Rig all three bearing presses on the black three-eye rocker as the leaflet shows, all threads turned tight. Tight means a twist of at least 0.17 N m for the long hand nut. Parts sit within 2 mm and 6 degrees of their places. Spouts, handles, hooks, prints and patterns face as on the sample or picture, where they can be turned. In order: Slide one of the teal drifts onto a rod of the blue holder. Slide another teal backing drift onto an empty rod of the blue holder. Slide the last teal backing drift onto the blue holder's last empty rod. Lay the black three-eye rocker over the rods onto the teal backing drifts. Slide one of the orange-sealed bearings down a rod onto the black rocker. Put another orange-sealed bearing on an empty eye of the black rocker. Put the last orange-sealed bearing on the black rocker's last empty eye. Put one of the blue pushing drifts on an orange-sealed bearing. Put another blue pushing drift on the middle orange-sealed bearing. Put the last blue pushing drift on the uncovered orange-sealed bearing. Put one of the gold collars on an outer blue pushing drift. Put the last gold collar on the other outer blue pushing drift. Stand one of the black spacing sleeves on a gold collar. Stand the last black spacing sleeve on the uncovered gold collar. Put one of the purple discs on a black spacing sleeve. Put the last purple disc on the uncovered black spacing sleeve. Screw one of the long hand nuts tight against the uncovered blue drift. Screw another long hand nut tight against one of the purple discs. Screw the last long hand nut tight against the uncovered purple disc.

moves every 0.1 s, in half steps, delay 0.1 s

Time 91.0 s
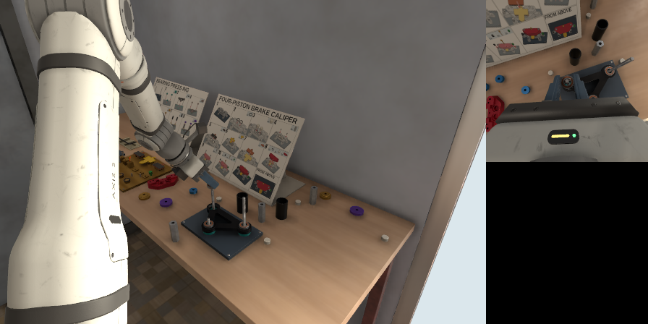C528 R475615435553579531551499414025e450502350

R498570500
R498556500
R500538500
R500524500
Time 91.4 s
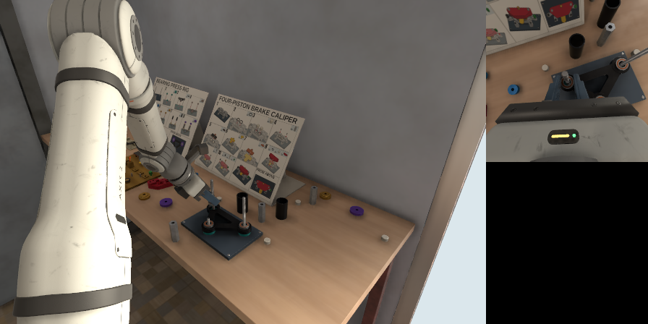C528 R475629435553579531551499414025e449509358

R500512500
hold
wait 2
R500500500500500500510
R500500500500500500509
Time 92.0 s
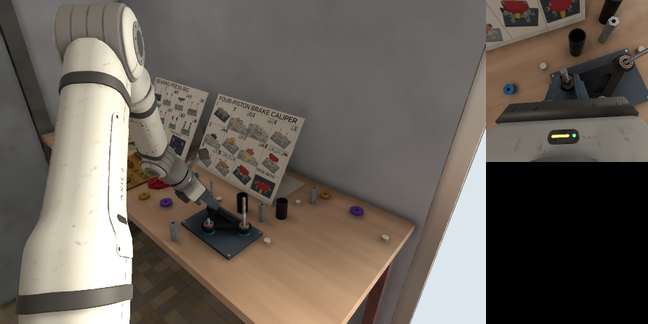C528 R475631435553579531552499414025e449511360

hold
hold
R500498500
R500492500
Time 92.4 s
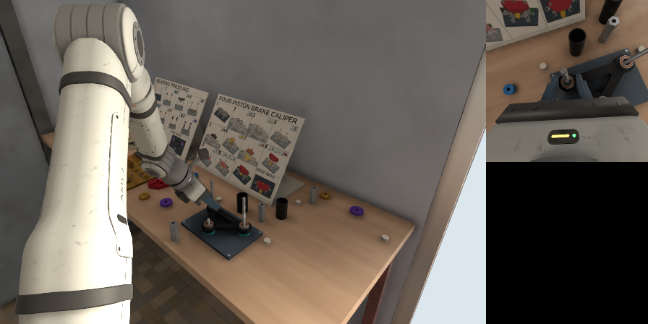C528 R475631436553579531552499414034e449511360

R500486500
R502486500
R504492503
hold
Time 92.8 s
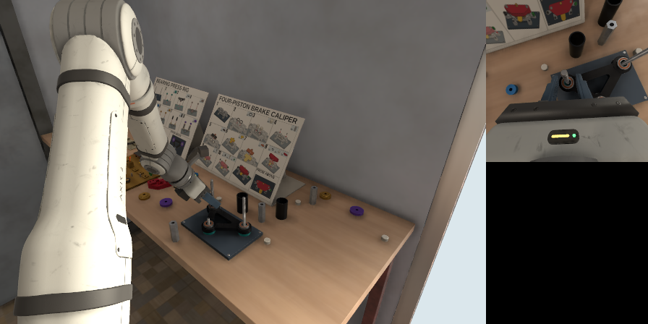C528 R475629436552579531552499414034e449510359

R502500500
hold
R500500500500500500481
hold
hold
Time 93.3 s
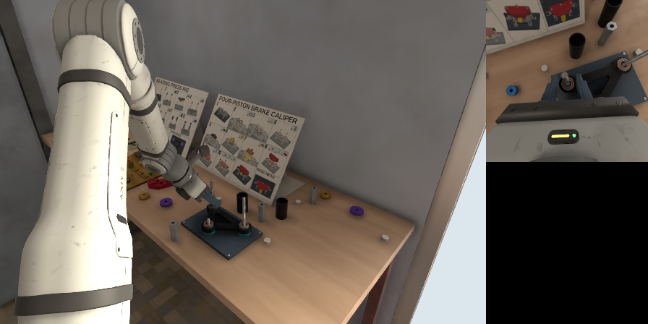C528 R476629436552579531552499414030e449510359

hold
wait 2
R500502500
R502508500
R502514500
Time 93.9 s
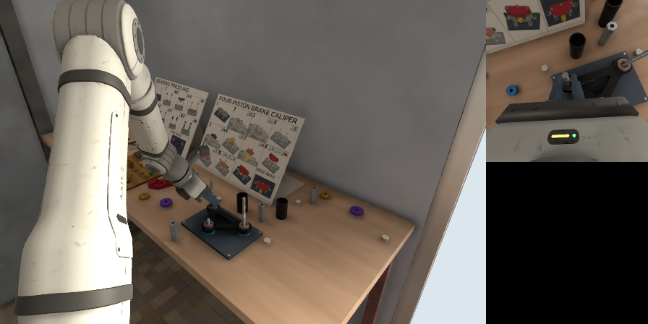C528 R475629436552579531552499414015e449511359

R502516500
R502520500
R504526501
R504528501
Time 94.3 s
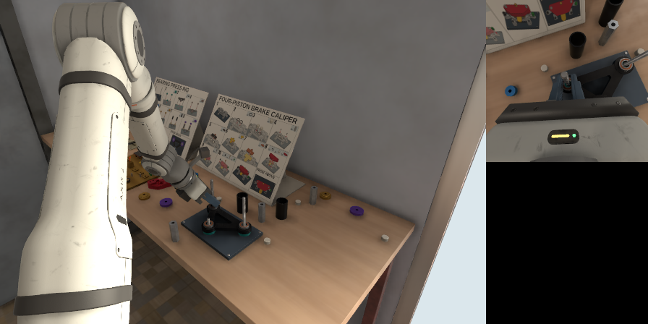C528 R476630436553579532552500414015e449511360

hold
hold
R502510500
R500490498
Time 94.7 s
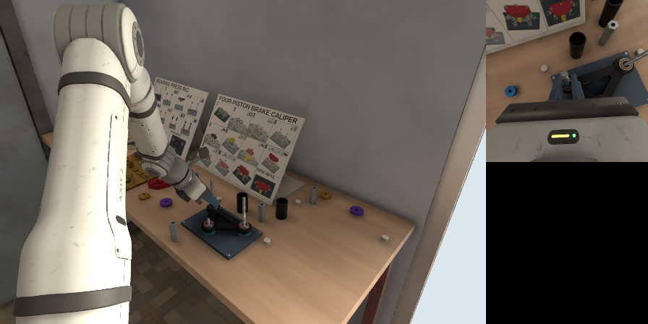C528 R476630436553578532551500414015e449512361

R500472498
R500450498500500502519
R500424498
R500402500
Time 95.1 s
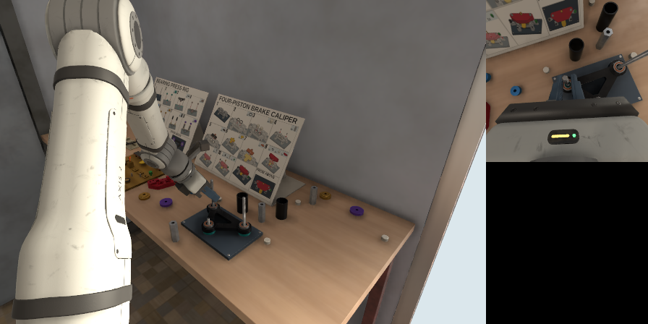C528 R476623436552579531551499414015e450508357

R500388498
R501390496500498500500
R500412498
R500440502500498500500
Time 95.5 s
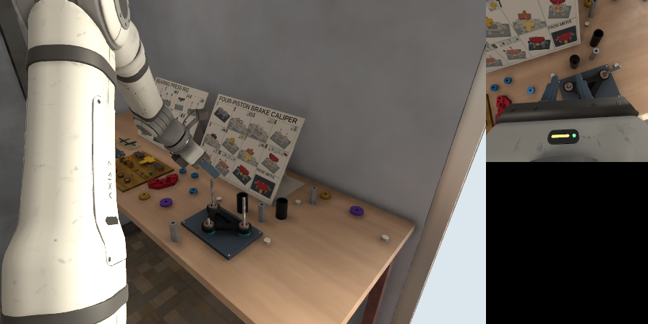C528 R476602435552580531552500415034e451499345

R495484515500496500500
R488520533500494500505
R478546559498492500500
R470556584500492500500
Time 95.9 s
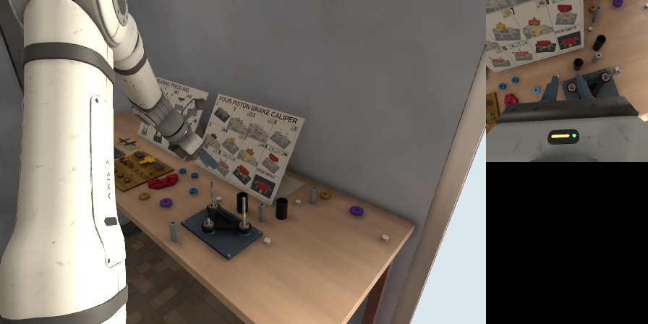C528 R474600439551580533555499416035e451498344

R463556597500492500500
R461554601500492500500
R459554601502492500500
R459558601502492500500
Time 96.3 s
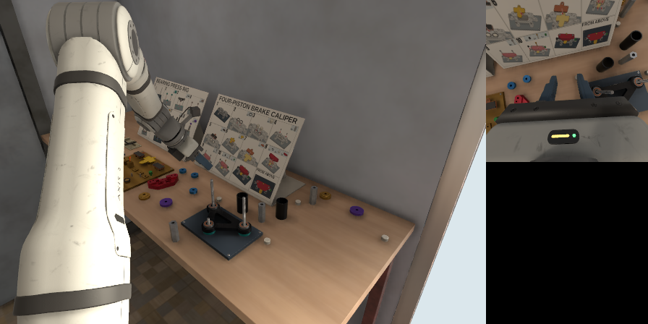C528 R467611459549580535559499419039e447511360

R457560598502492498500
R457562596502492498500
R460562593502492500500
R463558585500494500500
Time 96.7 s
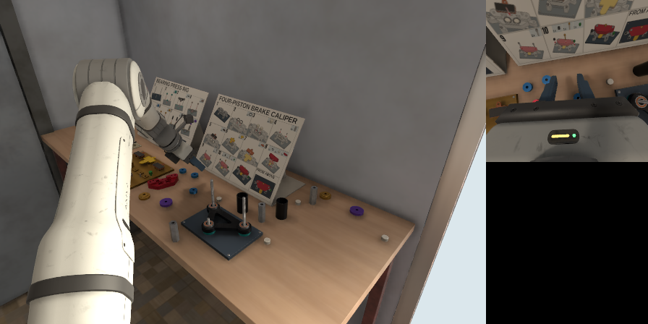C528 R458623479547580537563499423039e442531374

R473548564500496500500
R481534541502496500500
R491516519
hold
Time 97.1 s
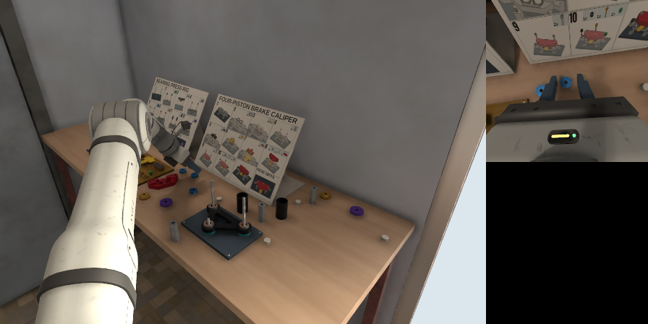C528 R453632491546580539565499424039e440550382

hold
hold
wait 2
R500512502
R500522502
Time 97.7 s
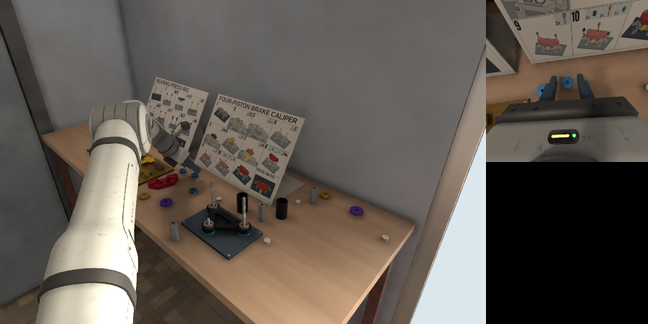C528 R453633491546580539566499425039e439551383

R500528500
R500520500500500500495
hold
R500504500500500500495
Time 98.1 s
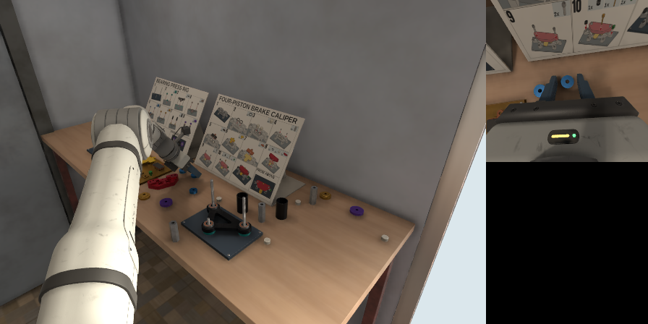C528 R453637491546580539566499425039e439554384

R500500500500500500495
hold
R500500500500500500495
hold
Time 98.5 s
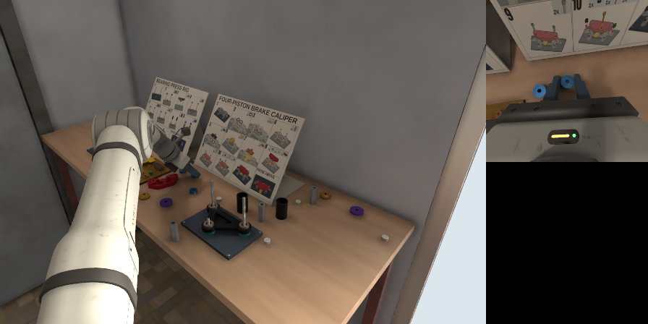C528 R453638491546580539566499425029e439555384

R500500500500500500495
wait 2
R500496498
R503482492500502500500
R509462483500502500505
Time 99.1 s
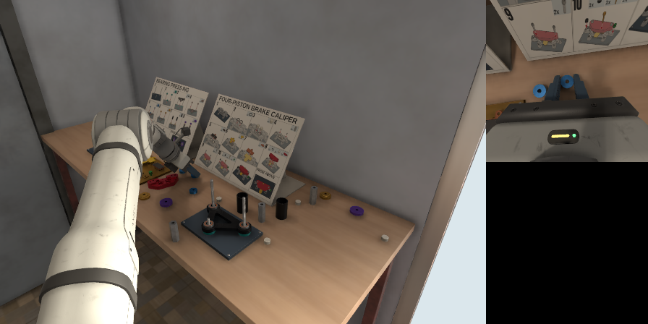C528 R453638491546580539566499425025e439555384

R519440459500506500500
R530426432500508500500
R535416413500510500500
R536416407500510500500
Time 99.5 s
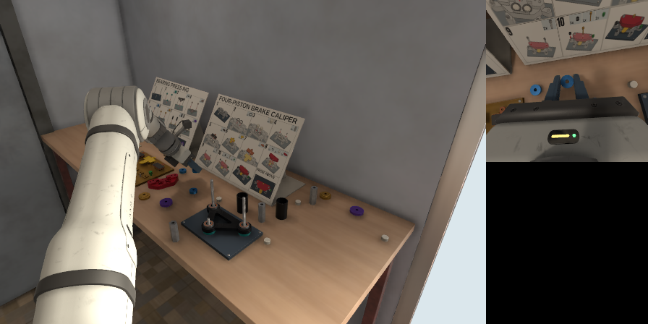C528 R457627484547580538563499422025e441540379

R537422403498510500500
R540430397498510498500
R543438392498510498500
R543448388500510500500
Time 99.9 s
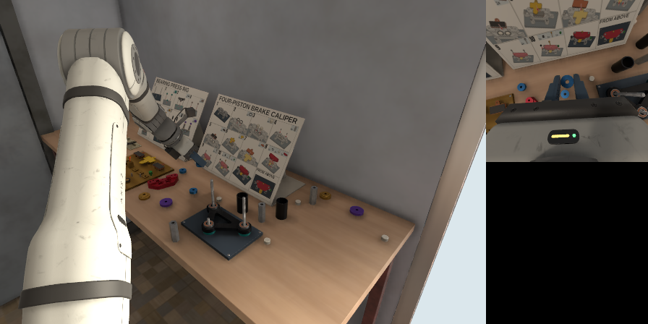C528 R464611464550579535558499419025e445517364

R541462389498510502500
R540476397498508502500
R529496422498506500500
R520510451
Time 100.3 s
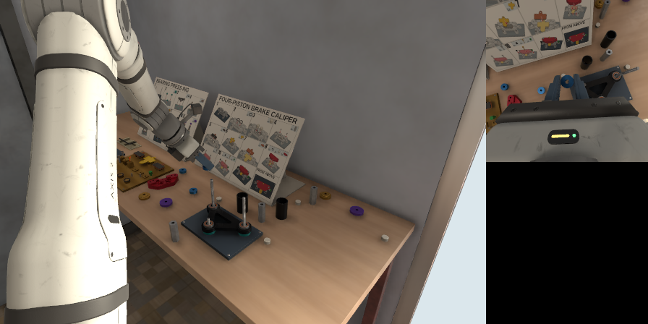C528 R472603442552580532553500415025e449501349

R508514479
hold
hold
hold
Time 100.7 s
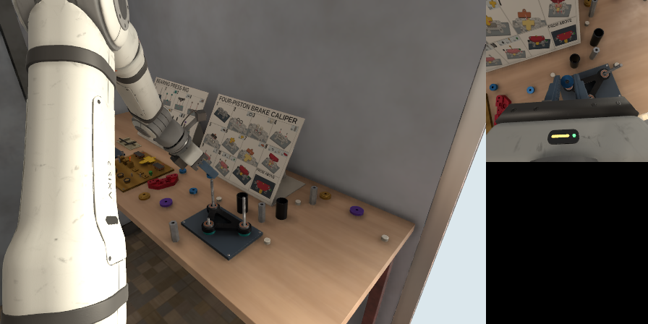C528 R475605435552579531552499415025e450499346

R500508500
R500520500
R500538500
R500552500
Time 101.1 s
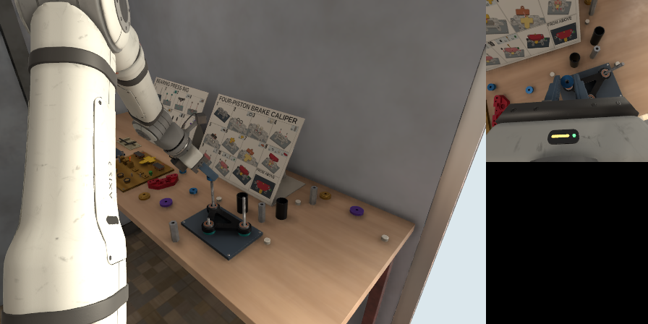C528 R475607435552579531552499414025e450500347

R500570500
R500580500
R498578500
R498562500
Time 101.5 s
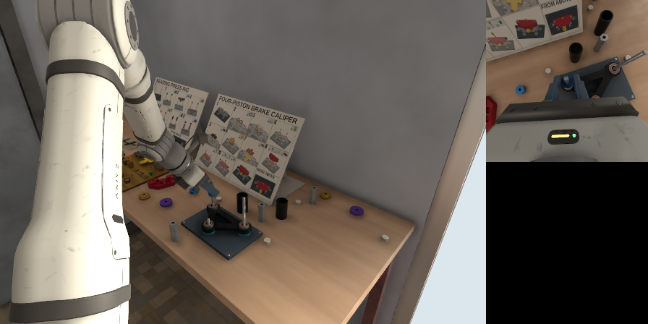C528 R475622435552579531552499414025e449506354

R498540500
R500522500
hold
R500502498
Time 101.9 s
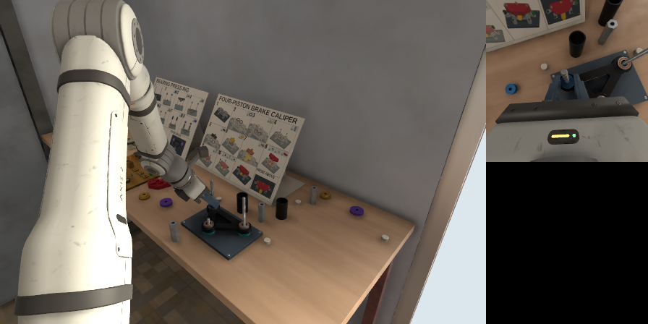C528 R475629435552579531552499415025e449510359

hold
hold
R500502500500502500510
hold
R500500500500500500500
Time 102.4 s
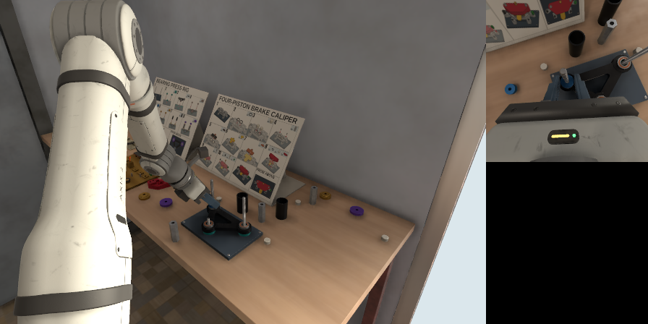C528 R475630435553579531551499414032e449511359

R500498500
R500496500
R500480500
R500458500
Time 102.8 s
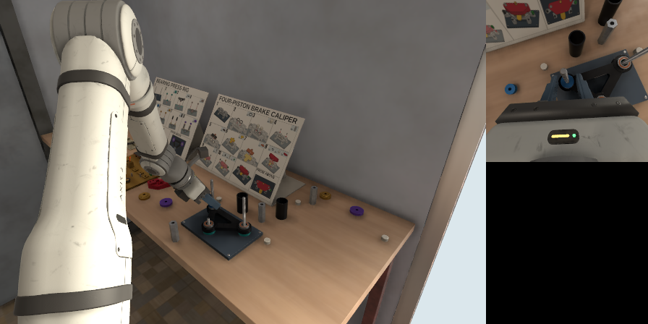C528 R475629435553579531552499414035e449511359

R500426498500502502500
R500404500
R500386500497506504500
R500386498495512505500
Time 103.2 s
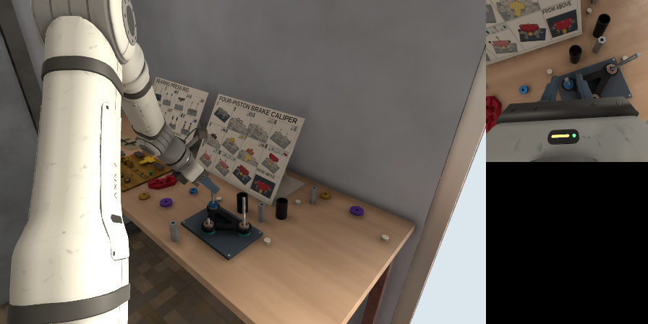C528 R475613435552580530551499414035e450504352

R500404498494520509500
R500434500494526513500
R499476506492536521500
R493512515492546525504
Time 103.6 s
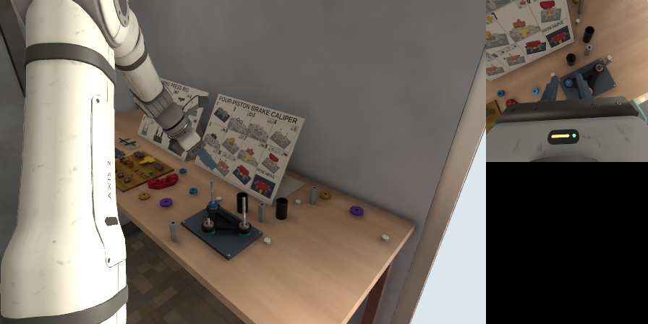C528 R475596435549585519537499407035e451498344

R480544537493552527500
R464564559495554528500
R453576573500554526500
R451580577502552527500
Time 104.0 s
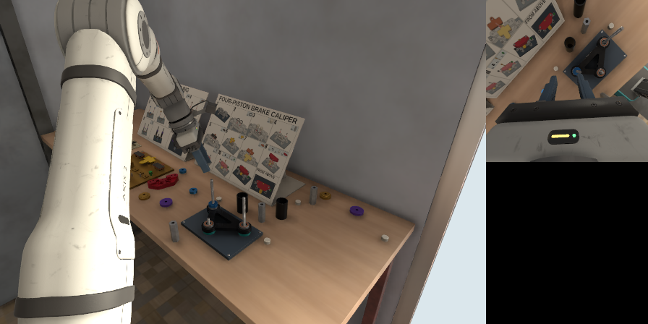C528 R469605443535594500501499400039e452508357

R449584573505552529500
R452588567509554532500
R458586558511552530500
R463576549514546527500
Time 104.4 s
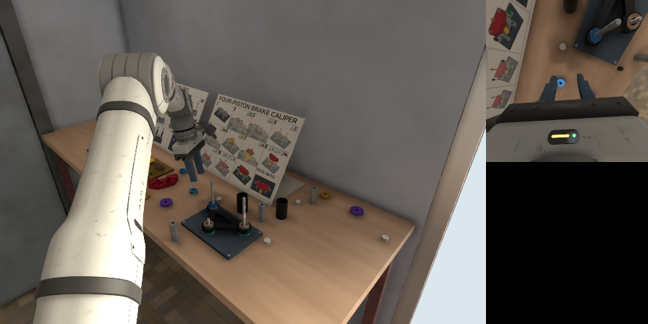C528 R459623458513599494464499407039e453529374

R474558534511534518500
R484538522508522512500
R492520511505510507500
hold
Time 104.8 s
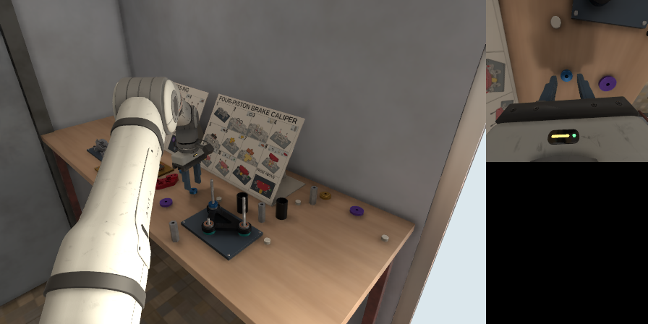C528 R454634464501600498445499417039e454539379

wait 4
R500500498
hold
hold
hold
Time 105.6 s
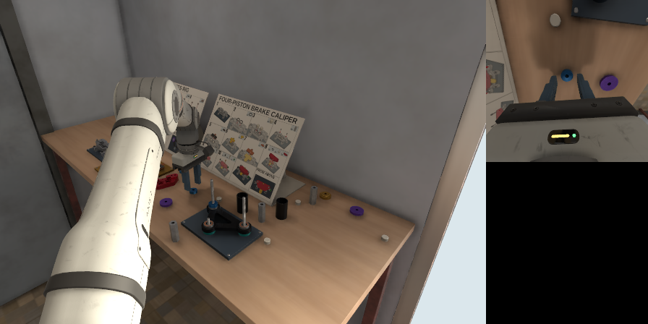C528 R454634464500600499445499417039e454539379

R500510500
R500522500
R500528500
R500522500500500500461
R500510500
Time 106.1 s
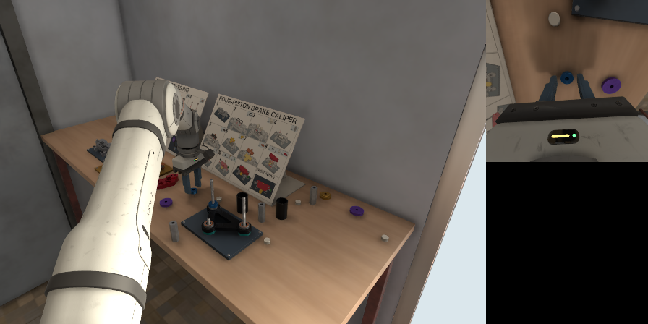C528 R454638464500600499445499417039e454541380

hold
hold
hold
hold
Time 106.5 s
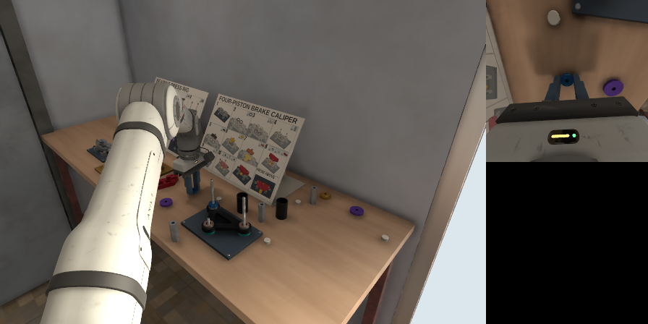C528 R454639465500600499445499417025e454542381

R500496498
R500480498
R501456494500502500500
R502428478500508500500
R506412454500516500500
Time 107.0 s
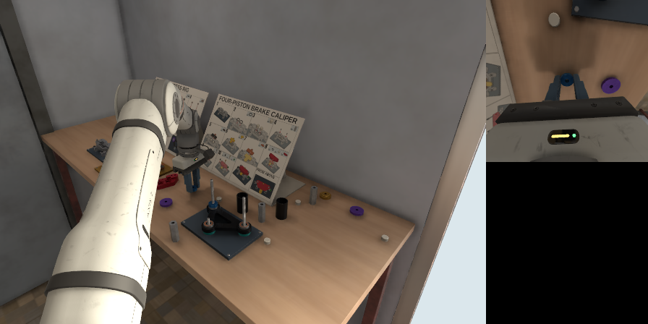C528 R454635464500600499444499417025e454539379

R511416425500526500500
R515436399500536500500
R520460382498546500500
R523476374498554500500
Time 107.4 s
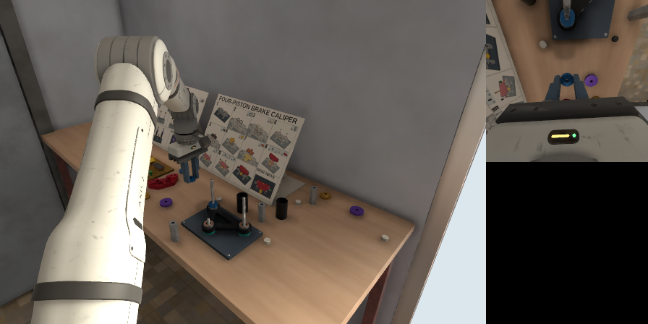C528 R456620450500600500431500428025e455519367

R529486373498564500500
R535492378498572500500
R538498395498580500500
R540504418498584500500
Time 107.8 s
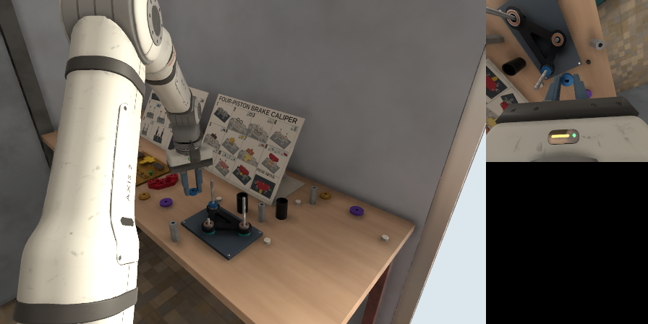C528 R462616425500600500407500463025e458502350

R542516452500584500500
R540526480500576500500
R527536498500552500500
R514540502500526500500
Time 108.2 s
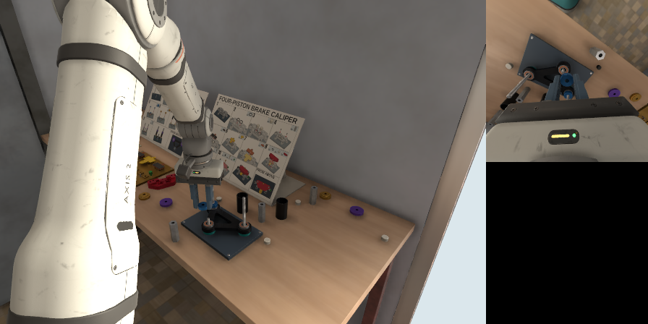C528 R470619413500600500402500520025e462498345

R504528501500510500500
hold
R500500500
hold
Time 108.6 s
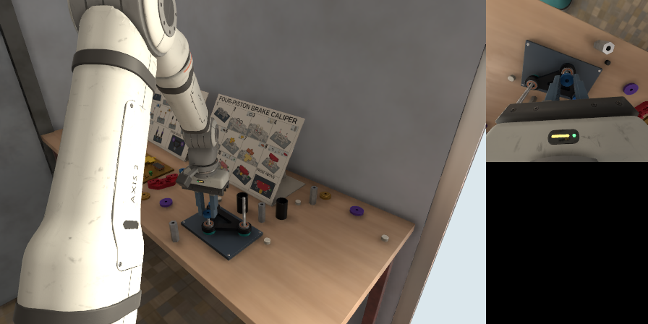C528 R472624414500600499405500532025e463501348

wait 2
R500508500
R500518502
R500528500
R498530500
